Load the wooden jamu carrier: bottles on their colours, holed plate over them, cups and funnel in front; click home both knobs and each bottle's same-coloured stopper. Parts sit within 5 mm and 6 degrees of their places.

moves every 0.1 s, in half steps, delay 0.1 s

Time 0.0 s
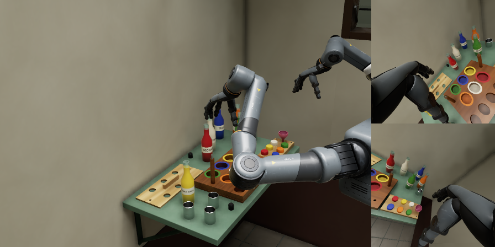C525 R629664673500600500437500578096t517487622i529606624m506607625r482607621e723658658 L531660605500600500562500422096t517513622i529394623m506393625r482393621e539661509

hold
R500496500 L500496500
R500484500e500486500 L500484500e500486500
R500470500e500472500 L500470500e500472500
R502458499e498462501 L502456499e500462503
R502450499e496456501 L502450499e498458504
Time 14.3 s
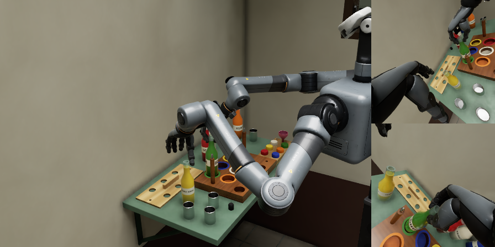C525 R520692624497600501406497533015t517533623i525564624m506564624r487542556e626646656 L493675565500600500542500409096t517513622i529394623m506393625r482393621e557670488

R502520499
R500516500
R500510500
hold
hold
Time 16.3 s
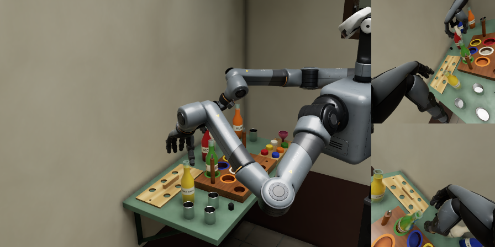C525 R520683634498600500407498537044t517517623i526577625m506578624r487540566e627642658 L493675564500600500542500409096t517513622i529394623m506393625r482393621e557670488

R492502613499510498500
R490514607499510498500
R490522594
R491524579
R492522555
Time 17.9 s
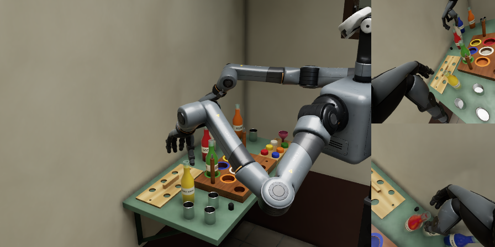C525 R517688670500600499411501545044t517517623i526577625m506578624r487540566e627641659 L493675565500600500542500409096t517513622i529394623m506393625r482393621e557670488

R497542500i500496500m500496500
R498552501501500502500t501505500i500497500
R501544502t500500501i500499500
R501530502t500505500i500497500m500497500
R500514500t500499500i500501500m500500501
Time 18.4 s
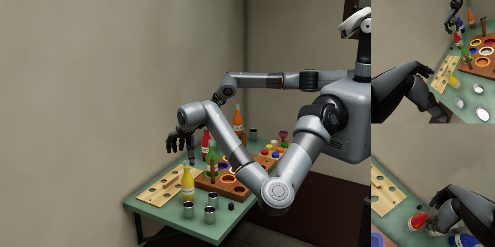C525 R516699670500600500411500545034t517522623i526572625m506573624r487540566e627645657 L493675565500600500542500409096t517513622i529394623m506393625r482393621e557670488

Rt500499500i500501500
Rm500501500
hold
Rt500502500i500497500m500496500
Rt500508500i499492500m500491500
Rt500506500i499493500m500494500
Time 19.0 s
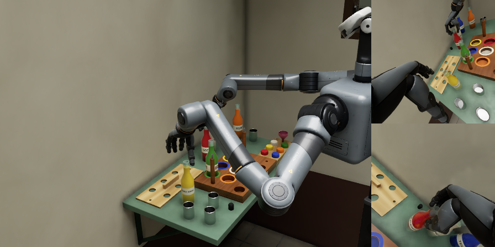C525 R516701670500600500411500545034t517522624i526572625m506572625r487540566e627646657 L493675565500600500542500409096t517513622i529394623m506393625r482393621e557670488

Rt500508499i500497500m500498499r500500499
Rt500501500i500498500m500498500r500500501
Rt500498500i500495500m500495500
Rm500496500r500500501
Rt500504499i500498499m500499499
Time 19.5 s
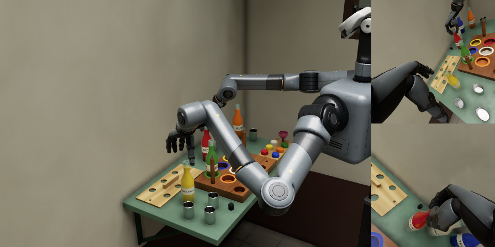C525 R516700670500600500411500545020t517528623i525565625m506564625r487540567e627646657 L493675565500600500542500409096t517513622i529394623m506393625r482393621e557670488

Rt501515497i500495498m500496498r500500497
Rt502520495i499493497m500494497
R502496499t502516495i499492497m500493497r500500497
R502488499t502516495i499490497m500491497r500500497
R500476500t502517495i499489497r500500497
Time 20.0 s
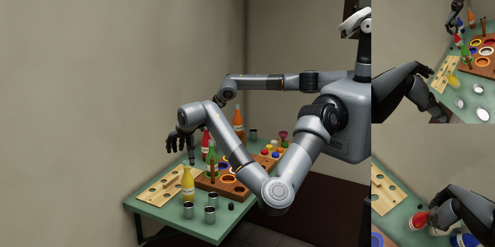C525 R516700670500600500411500545016t517531623i525563624m506563624r487540564e627646657 L493675565500600500542500409096t517513622i529394623m506393625r482393621e557670488

R500468500t502519494i499488496m500490496r500500497
R500470500t502522492i499487496m500489495r500500497
R502478499t503524492m500489495
Rr500501497
hold
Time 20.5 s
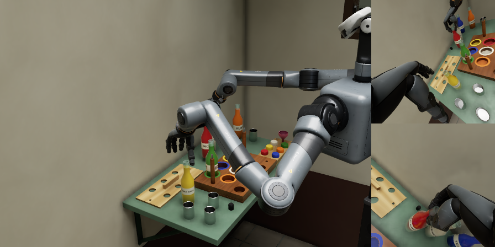C525 R516695670500600500411500545015t516530623i525562624m506562624r487540560e627644658 L493675565500600500542500409096t517513622i529394623m506393625r482393621e557670488

R500498500
Ri499486495r500501499
R502496499
R508490497500498500500
R517482492500496500500e518508516
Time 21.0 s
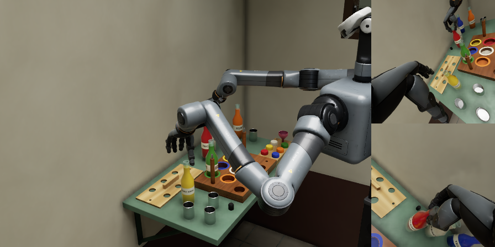C525 R516695670500600500411500545015t517531623i525563625m506562624r487542557e627644658 L493675565500600500542500409096t517513622i529394623m506393625r482393621e557670488

R534474481500492500500
R553468471500488500500
R570464460500482500500
R582462453500478500500
R588462451500476500500
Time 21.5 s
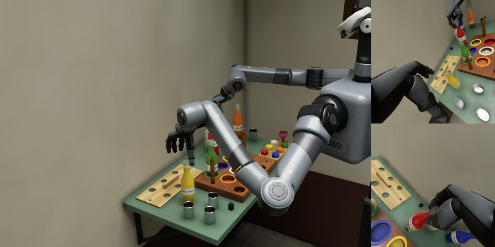C525 R529688663499600500406499535015t517531623i525562625m506562624r487542557e642646670 L493675565500600500542500409096t517513622i529394623m506393625r482393621e557670488

R590464449500474500500
R587476449500474500500e572512530
R584492452499476498500
R572508459499480498500
R556518468499486498500
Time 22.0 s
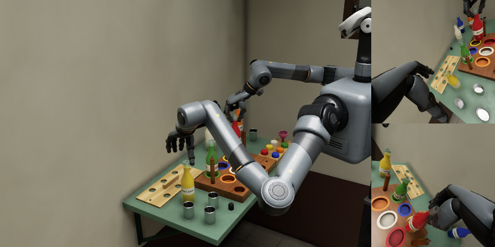C525 R550683651498600501401498515015t517531623i525562625m506562624r487542557e658648677 L493675565500600500542500409096t517513622i529394623m506393625r482393621e557670488

R537524479499492498500
R519520488
R506512495500498500500
hold
R502500499
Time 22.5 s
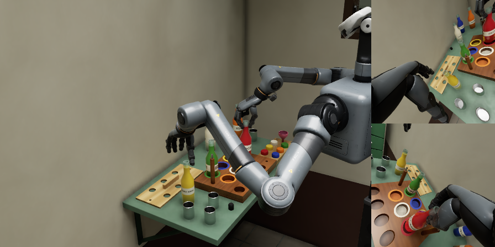C525 R558688646498600500400498508015t517531623i525562625m506562624r487542557e665651678 L493675565500600500542500409096t517513622i529394623m506393625r482393621e557670488

hold
hold
R500498500
hold
hold
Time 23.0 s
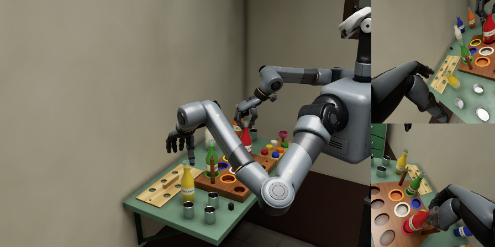C525 R558688646498600500400498508015t517531623i525562625m506562624r487542557e665651678 L493675565500600500542500409096t517513622i529394623m506393625r482393621e557670488

R502506499499500498500
R503514500
R501518502
R500518500
R500520500
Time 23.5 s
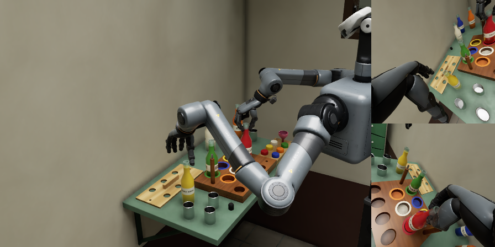C525 R559691646499600500400499508015t517531623i525562625m506562624r487542557e665652678 L493675565500600500542500409096t517513622i529394623m506393625r482393621e557670488

R500522500
R500522500
R502518499
R502510499
hold
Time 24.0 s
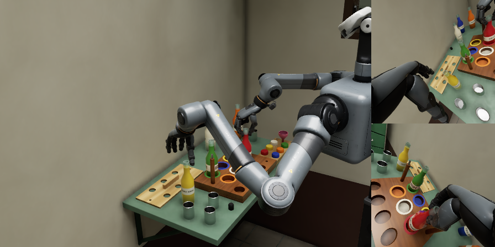C525 R558698646499600500400499508015t517531623i525562625m506562624r487542557e666654677 L493675565500600500542500409096t517513622i529394623m506393625r482393621e557670488

hold
R500502500t502518494i499490497m500491496r500501499
Rt501506499i500497499m500497499r500501500
Rt500499500i500501500m500501500r500499500
Rt500499500i500501500m500501500r500499501
Rt500498500i500502500m500502500
R501498502t500498500i500502500m500502500
R503488500t500494500i501505500m500506500r500500501
R501476502t500490500i501512500m500511500r500499505
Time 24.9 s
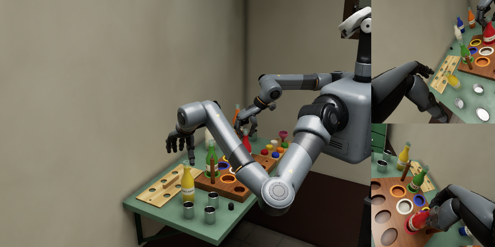C525 R558698646499600500400499508021t517528624i525566625m506565624r487542557e666655677 L493675565500600500542500409096t517513622i529394623m506393625r482393621e557670488

R499458506500502500500t500490500i501512500m500511500r500498506
R498446517499504498500t500493500i501507500r500499506e497480505
R499446544499512498500r500500504e502480506
R499456572500520500500r500500503
R499472592500524500500
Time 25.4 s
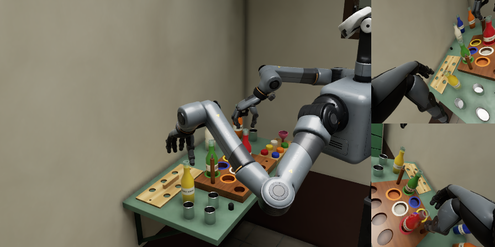C525 R558687651500600499401500512043t517517624i526578625m506577624r487540564e666650679 L493675565500600500542500409096t517513622i529394623m506393625r482393621e557670488

R499484605500528500500
R498492611500532500500
R500498610500534500500
R501502608500536500500
R501504608502536499500
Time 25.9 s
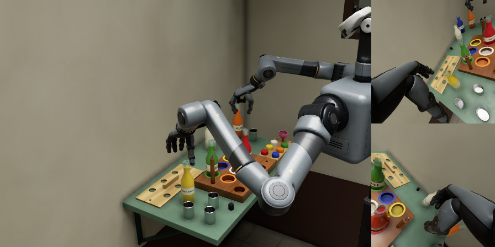C525 R558683678500600499408500538044t516517624i526577625m506577624r487540566e668646680 L493675565500600500542500409096t517513622i529394623m506393625r482393621e557670488

R501506608502534499500
R502510606500534500500e485500497
R503512607500532500500
R503510604502530499500
R502508590503524500500
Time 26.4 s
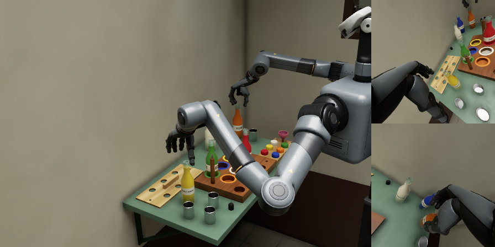C525 R558685707501600498424502565044t516517624i526577625m506577624r487540566e665644680 L493675565500600500542500409096t517513622i529394623m506393625r482393621e557670488

R501508573501518502500
R502510552501510502500
R502510532503506500500
R501510512
R500504503
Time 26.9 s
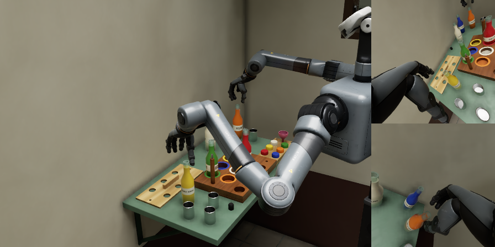C525 R559688725500600499435501576044t516517624i526577625m506577624r487540566e659643679 L493675565500600500542500409096t517513622i529394623m506393625r482393621e557670488

R500502500
R500502500
hold
hold
hold
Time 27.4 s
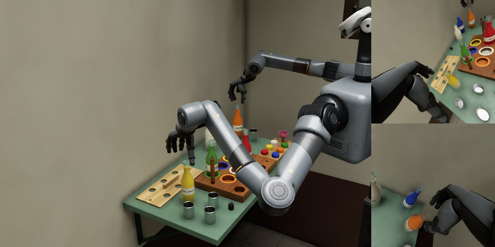C525 R559689726500600499435501576044t516517624i526577625m506577624r487540566e659643679 L493675565500600500542500409096t517513622i529394623m506393625r482393621e557670488

R500512500t500504500i500495500m500495500
R498524501t501507499i500496499m500497499
R498542501t500502500i500498500m500499500
R498552501501500502500t500504500i500497500m500498500
R500546500t501512498i499493499m500494499r500500498
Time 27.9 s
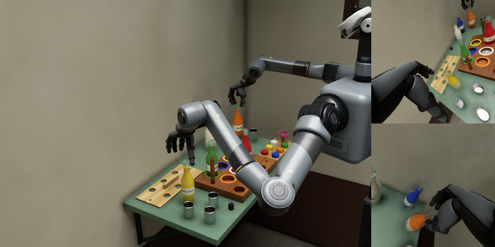C525 R558695726500600499435501576037t517521623i526574625m506574624r487540566e658645678 L493675565500600500542500409096t517513622i529394623m506393625r482393621e557669488

R502528499t500502500i500499500m500499500r500500501
R502512499t500497500m500500501r500500501
Rm500502501
hold
hold
